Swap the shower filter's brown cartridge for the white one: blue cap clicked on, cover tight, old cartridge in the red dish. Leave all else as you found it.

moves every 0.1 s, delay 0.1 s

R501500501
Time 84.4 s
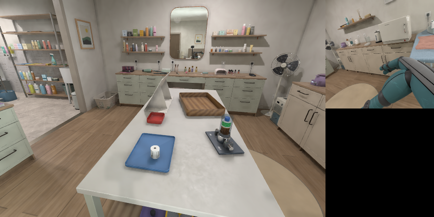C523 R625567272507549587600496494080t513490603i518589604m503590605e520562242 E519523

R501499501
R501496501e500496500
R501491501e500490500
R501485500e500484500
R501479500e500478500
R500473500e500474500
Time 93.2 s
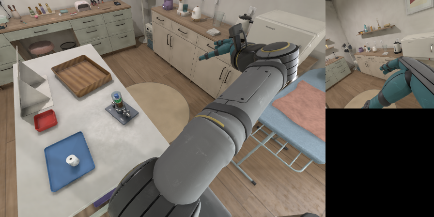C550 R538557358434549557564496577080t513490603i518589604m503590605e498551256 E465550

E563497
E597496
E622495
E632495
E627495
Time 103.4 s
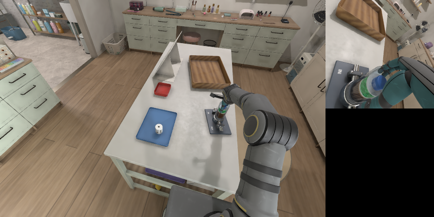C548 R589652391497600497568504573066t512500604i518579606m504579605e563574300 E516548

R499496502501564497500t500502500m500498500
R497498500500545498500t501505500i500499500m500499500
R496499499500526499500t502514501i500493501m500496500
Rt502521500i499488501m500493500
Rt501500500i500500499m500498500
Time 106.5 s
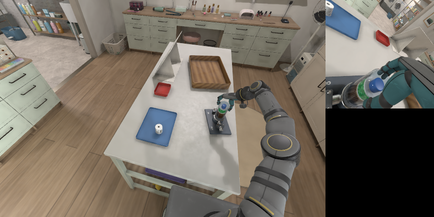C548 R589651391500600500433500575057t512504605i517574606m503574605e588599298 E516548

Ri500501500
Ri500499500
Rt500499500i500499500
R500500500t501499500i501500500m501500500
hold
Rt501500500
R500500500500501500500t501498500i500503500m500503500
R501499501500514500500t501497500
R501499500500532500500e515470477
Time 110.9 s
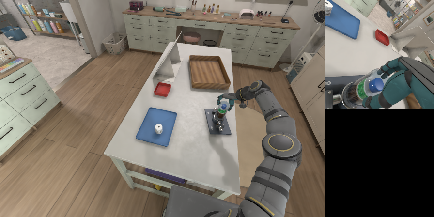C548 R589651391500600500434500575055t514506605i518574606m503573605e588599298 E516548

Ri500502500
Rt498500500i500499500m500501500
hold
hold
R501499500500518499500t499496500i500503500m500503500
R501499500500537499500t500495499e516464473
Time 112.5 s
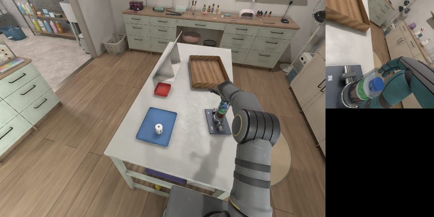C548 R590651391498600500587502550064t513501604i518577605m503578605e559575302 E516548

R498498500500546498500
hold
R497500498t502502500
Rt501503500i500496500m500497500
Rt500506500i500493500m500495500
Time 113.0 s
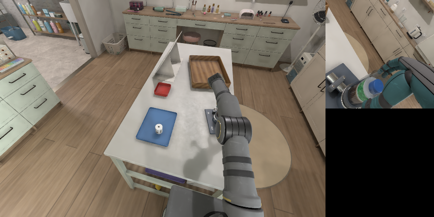C548 R590650391500600501600500503061t513502604i518576605m503577605e554591310 E516548

Rm500495500
Rt500501500i500494500m500495500
Ri500499500m500495500
Rt500503500i499498500m500499500
Rt500513500i499493500m500498500
Rt501522498i499487499m500495499
Rt501524497i500484499m500493499
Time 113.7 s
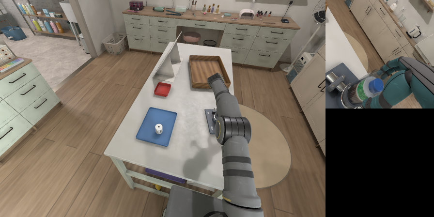C548 R589650391500600500600500502054t513505604i518571605m504572605e554591311 E516548

hold
R501500500500499500500t501523497i499483498m500491499
R501500500500485500500
R501500500500468500500
R501500499500449500500
R500500499500437500500
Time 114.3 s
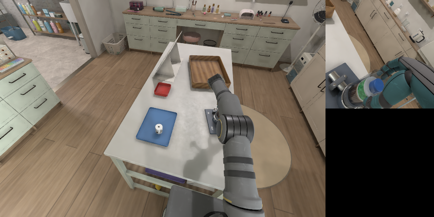C548 R589650392500600500599500515051t513506605i517570605m503571605e554586309 E516548

R500500499500429500500
R499501498500426500500
R499502498500424500500
R499501498500424500500t499524497m501493499
R499500499501424500500e585543476
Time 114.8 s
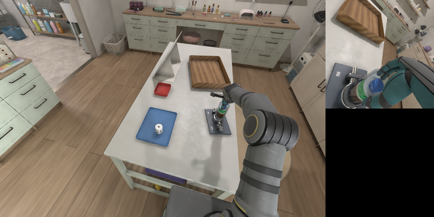C548 R589650392500600498549502587051t514507604i517571605m503571605e567572297 E516548

R501499499502424501500
R503498500502427502500
R504498500502433503500t504519498i500486499m501492499
R504499499501450503500t501509500i500495500m500498500
R503500498t498502500i500502500m499502500
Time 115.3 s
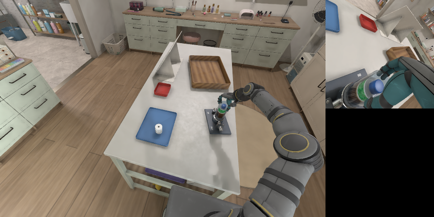C548 R588650392502600499454502589052t512505605i517569605m503570605e590592294 E516548

Rt496501500i499503500m499503500
R502500498500495501500t497500500i499503500m500504500
Rt497499500i499503500m500504500
Rt498498500i500503500m500504500
Rm500502500
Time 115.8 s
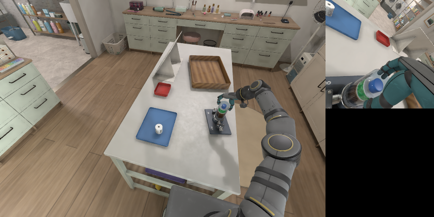C548 R589650391500600500433500574057t510504605i517574605m503574605e588599298 E516548

Rt500499500
Rt502500500
Rt503501500
R500500500i501500500m501500500
hold
R500500500500501500500t501498500i501502500m501502500
R500499500500515500500t501497500i500503500m500503500
R501499500500533500500
R500500500500551500500m500501500
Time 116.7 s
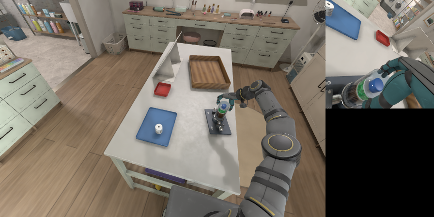C548 R589650391500600500435500576063t512502605i518577605m504577605e589599297 E516548

R499501499500563500500
R499503498500570500500
R501501498501574501500
R504497499502576500500e422460520
R505492501504577499500e424482524
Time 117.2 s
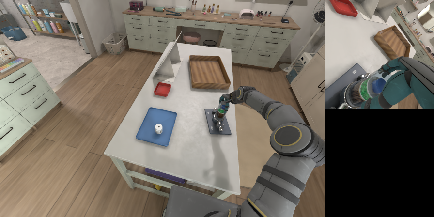C548 R588652391500600496509504600065t513500605i518578605m504579605e580577293 E516548

R505491502504577498500
R503492503503577497500t500501500i500498500m500498500
R501494503501572497500t500504500i500497500
R499496502500566497500t500501500i500498500m500499500
R497498500500549497500t500505500i500497500m500498500
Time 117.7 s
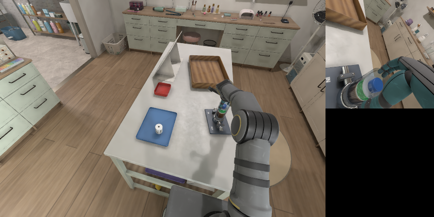C548 R590651391497600499585503553064t513501605i518578605m504578605e558578304 E516548

R496499499500530498500t501502500i500500501m500499500
Ri500501500
Rt501501500i500499500m500499500
Rt501500500i500497499m500495500
Ri500496500
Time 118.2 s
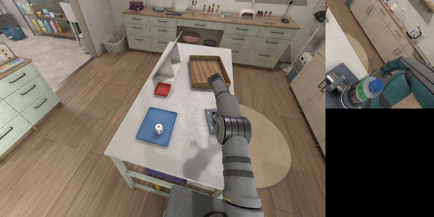C548 R589650391500600500600500502060t512503604i518576605m504576605e554591311 E516548

Ri500495500m500495500
Ri500494500m500498500
Rt500503500i500498500m500499500
Rt500509500i500495500m500498500
Rt500517499i500490499m500495499
Rt501523498i499485499m500492499
Rt501521498
Rt501523497i499483498m500490498
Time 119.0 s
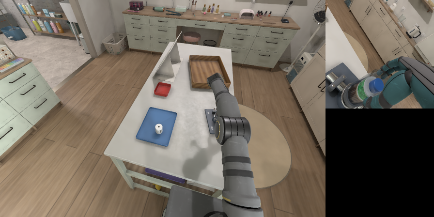C548 R589650391500600500600500502052t513507604i518571605m504572605e554592311 E516548

R501499500500488500500
R501499500500471500500
R501499499500453500500
R500499499500439500500
R500499498500431501500
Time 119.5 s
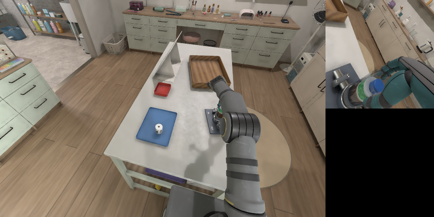C548 R589650392500600500594500533051t513506605i517570605m503570605e554583307 E516548

R499500498500426501500e549471466
R499501498500424500500
R498501498501424500500
R499500499501424500500
R500498499502424501500
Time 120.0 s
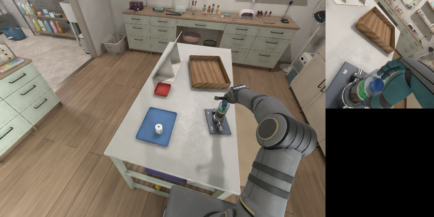C548 R588650392500600498524502597051t512507604i517571605m503572605e572573295 E516548

R502497499502427502500
R504497500502431503500t503521497i500484498m501490499
R504498499502446503500t501511500i500493500m500496500
R503499498501466503500t498502500i500501500m500502500
Rt497501500i499503500m500503500
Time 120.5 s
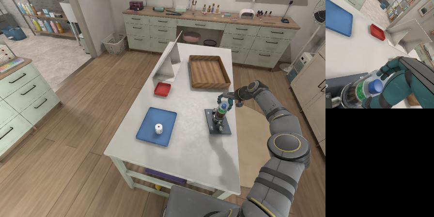C548 R588650392501600500440501580052t514504604i518569605m503569605e590595295 E516548

Rt497501500i499503500m500504500
Rt498500500i500503500m500503500
R501500499t498498500i500503500m500504500
Ri500503500m500502500
Rt500498500
Rt501500500i500501500
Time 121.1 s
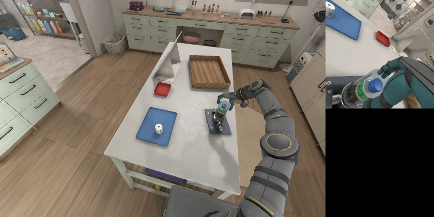C548 R589650391500600500433500574061t511502604i517576605m503575605e588599299 E516548

hold
Rt501501500i501500500
Rt501501500
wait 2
R500499501500518500500t501497500i500503500m501503500
R500499501500537500500
R500500500500556499500i500502500e506444471
R499502498500566500500
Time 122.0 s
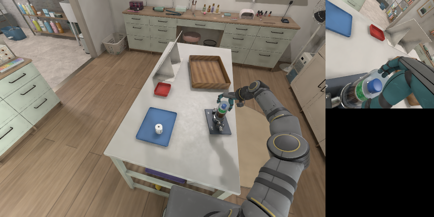C548 R589650392500600499450501587064t513501604i518578605m504578605e590595296 E516548

R499503497501572500500
R501501498502574500500
R504496499503576500500
R505491501504577499500
R504490503503577498500
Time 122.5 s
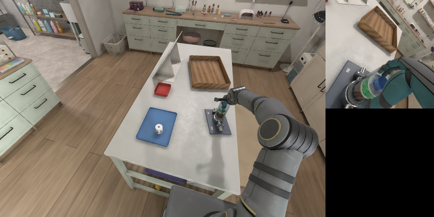C548 R588653391498600497543504590065t513500604i518578605m504578605e574574295 E516548

R503491503502576497500t500502500i500498500m500498500
R501493503501571496500t500506500i500496500
R499496501501564496500t500502500i500498500
R497497500500545497500
R497498499500526498500
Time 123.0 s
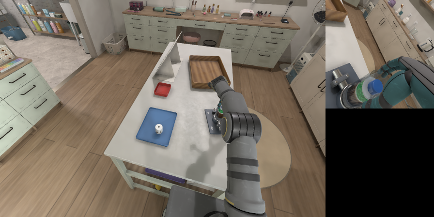C548 R590650392499600500598501517062t511501604i518576605m504576605e555583307 E516548

hold
R498500499t501503500i500498500m500498500
Rt500505500i500495500m500495500
Rt500505500i500495500
Rt500505500i500495500m500495500
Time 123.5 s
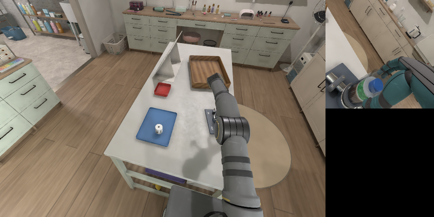C548 R589650391500600500600500502056t513505604i518573605m504574605e553592311 E516548

Rt500503500i500498500m500499500
Rt500511500i500493500m500497500
Rt501520498i499488499m500494499
Rt501523497i499485499m500492499
hold
Rt501523497i499484498m500491499
R501499499500499501500
R501499500500485501500
R501499500500468500500
R501499499500450500500e513445472
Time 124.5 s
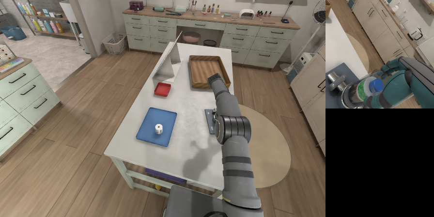C548 R589650391500600500600500505051t513507605i518571605m503572605e553590310 E516548

R500499499500437500500
R500500498500429501500
R499501498500425501500
R499501498501424500500
R498501498501424500500
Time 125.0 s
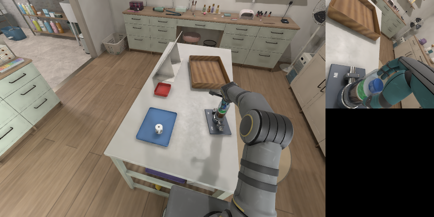C548 R589650392499600498558502581051t514507605i517571605m503571605e563573299 E516548

R499500499502424500500
R501498500502424501500
R503497500502427502500
R503498500502433503500t503519497i501486499m501492499
R503499499502450503500t501509500i500495500m500498500
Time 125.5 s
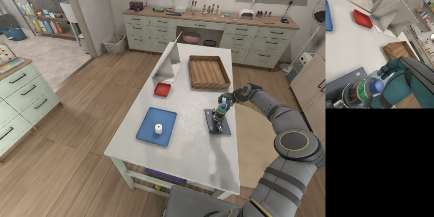C548 R588650392502600498463502593052t512506605i517570605m503571605e588586292 E516548

Rt498502500i499502500m500502500
R501500498501486502500t497501500i499503500m499503500
Rt497501500i499503500m500504500
R501500499t498500500i500503500m500504500
Rt499499500i500503500
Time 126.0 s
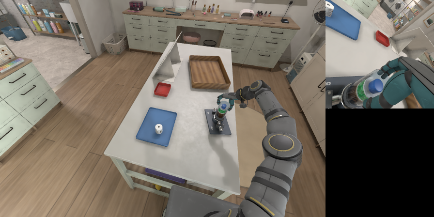C548 R589650391500600501433500575056t512505605i517574605m503574605e588599298 E516548

Rt499498500m500501500
Rt499499500
Rt500499500
Rt501500500i501500500
hold
Rt502500500
Rt501500500
hold
R500499500500501500500t500498500i500502500m500502500
R500499501500515500500t500497500i500503500m500503500
R500499501500533500500e513469478
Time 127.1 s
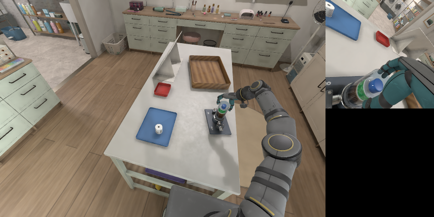C548 R589650391500600500433500574061t512503605i518576605m503576605e588599298 E516548

R500500500499551500500
R499501499500563500500
R500502498500570500500
R502501498501574500500
R504497499502576500500e421461520
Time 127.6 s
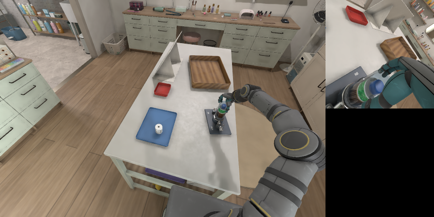C548 R588651392501600498490502599066t512500605i518579605m503579605e586581292 E516548

R505492501503577499500e424482525
R505490502503577498500e435504528
R503491503503577497500t501501500i500497500m500498500e448525532
R501494503502572496500t501502500m500499500e462542534
R499496502501566496500t501500500i500498500
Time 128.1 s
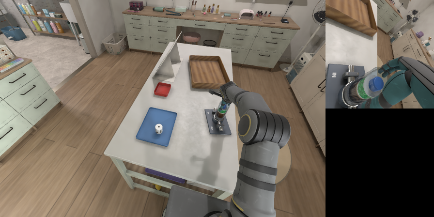C548 R590651391497600499579503561065t512500605i518578605m503578605e560574301 E516548

R498498500500549497500t500503500i500497500m500498500
R497500499499530499500t500512500i500492500m500495500
R497500498t500502500i500501500m500499500
Ri500498500m500499500
Rt501497500m500495500
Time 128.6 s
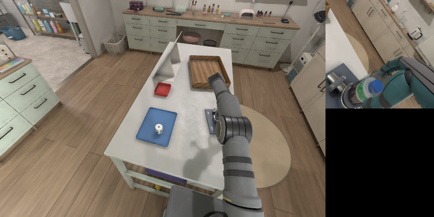C548 R589650392500600500600500503056t512504605i518572605m503575605e554591311 E516548

Ri500499500m500495500
Rm500495500
Rt500501500i500498500m501500500
Rt500510500i500492500m500497500
Rt501519499i500487499m500494499
Rt501523498i500485499m500492499
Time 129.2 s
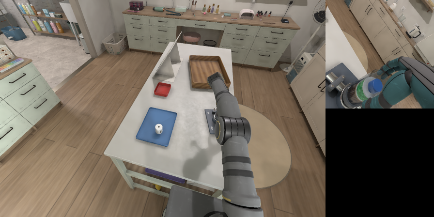C548 R589650391500600500600500502055t513504605i518572605m504572605e554592311 E516548

Rt501521498
Rt501522497i499483498m500490499
hold
R500500500500488500500
R500500500500471500500
R500500500500453500500
R500500499500439500500
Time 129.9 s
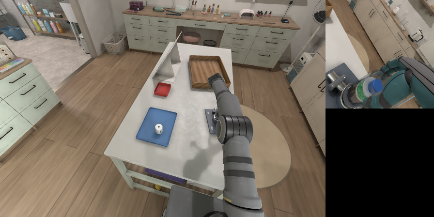C548 R589650392500600499599500512051t513506604i517570605m503570605e554588309 E516548

R499500498500430501500
R498501498500426501500
R498502498500425501500t499524497i500485498m501493498
R498502498501424501500e580514469
R499501498501424501500
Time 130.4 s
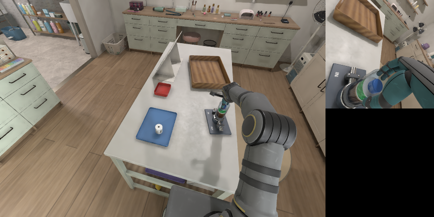C548 R589650392500600498552502585051t514506604i518570605m503570605e566572297 E516548

R501499499501424501500t501521498i499483498m501490499
R503498499502427502500
R504498500501432503500t505521498i500485498m501491499
R504499498501447503500t502511500i500494500m500497500
R503500498501466503500t498502500i500502500m500502500
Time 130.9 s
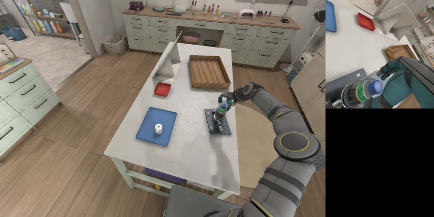C548 R588649392502600499457502590052t511504604i517569605m503569605e590590293 E516548

R502500497t496502500i500503500m500504500
Rt496501500i500503500m500504500
Rt497500500i500503500m500503500
Rt498498500i500503500m500504500
Ri500503500m500502500
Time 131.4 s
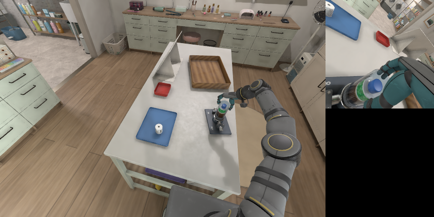C548 R589649391500600500433500574057t510504604i518573605m503573605e588599298 E516548

Rt501498500
Rt502500500
Rt503501500
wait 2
Rt501500500
Rt501500500
Rm501501500
R500499501500512500500t500497500i500503500m501503500
R500499501500529500500t500497500
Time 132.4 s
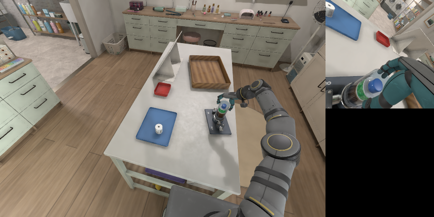C548 R589649391500600500433500574060t513503605i518576605m503576605e588599298 E516548

R500500500500548500500
R499501499500562500500
R500503498500570500500e462434493
R501502498501574500500
R503499498502575500500
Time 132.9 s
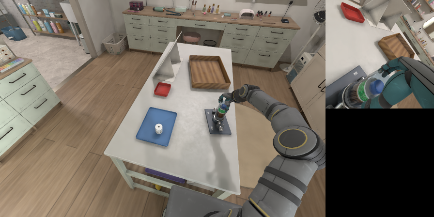C548 R588651391501600497496503600065t512500605i518579605m504578605e586582292 E516548

R504493500503576499500
R505490502503577498500
R504490503503577497500i500499500m500499500
R502493503502573496500t500502500i500498500
R499495502501568496500t501510500i500493500m500496500
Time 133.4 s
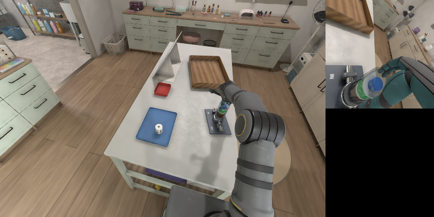C548 R590650391498600499583503556065t512500605i518578605m504578605e560574301 E516548

R497498500500553497500t500503500i500497500m500499500
R496499499500534498500t501512500i500493500m500496500
Rt501501500i500502500m499501500
Rt502500500
Ri500495500m500495500
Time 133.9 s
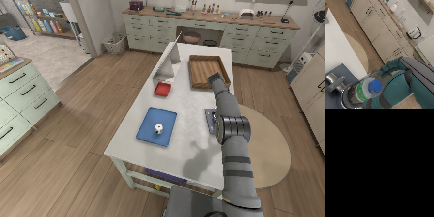C548 R590649391500600501600500503058t511504604i518573605m504575605e553591310 E516548

Ri500495500m500495500
Ri500495500m500495500
Ri500501500m500495500
Rt500501500i500499500m500500501
Rt500510500i499494500m500498500
Rt501519499i499488499m500495499
Rt501524498i499484498m500492498
Rt501522498
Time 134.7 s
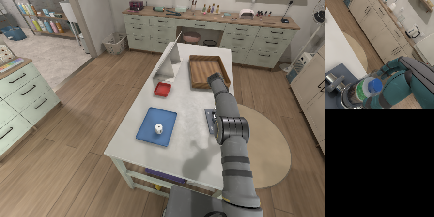C548 R589649391500600500600500502052t513506605i518571605m503571605e553592311 E516548

Rt501523497i500483498m500490498
R501499500500491500500
R501499500500474500500m501491499e506463485
R500499500500456501500
R500499499500441501500
R499500499500432501500
R498501498500427500500
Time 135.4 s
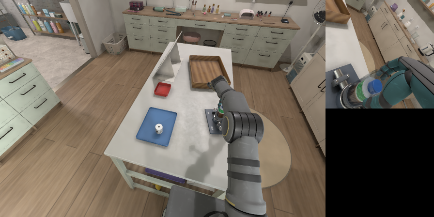C548 R590649392500600500593500537051t513505604i518569605m504569605e556579305 E516548

R498501498500424500500
R498501498500424500500
R498501499501424500500
R500499499501424501500
R501498499502426502500
